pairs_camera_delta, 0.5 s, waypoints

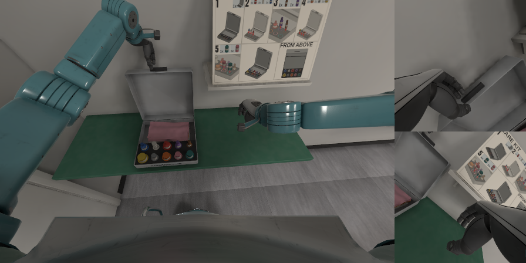R 184 -47 530, 0 42 91, -2 -91 42, 49, tips 15 15 125, 21 79 125, 4 79 125. L -201 -298 579, 0 56 83, 8 83 -56, 24, tips 15 -27 124, 21 -66 125, 4 -66 125. Base. Camera 662, 0 -59 -81

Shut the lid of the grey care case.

R: position x=+25 y=+5 z=-7 rotation rx=+0.5 ry=+0.1 rz=+0.4 thumb thumb_x=+0 thumb_y=+0 thumb_z=+0 index index_x=+0 index_y=+0 index_z=+0 middle middle_x=+0 middle_y=+0 middle_z=+0 | L: position x=+3 y=-10 z=+11 rotation rx=+0.1 ry=+0.0 rz=+0.0 grip=-1 thumb thumb_x=+0 thumb_y=+0 thumb_z=+0 index index_x=+0 index_y=+0 index_z=+0 middle middle_x=+0 middle_y=+0 middle_z=+0
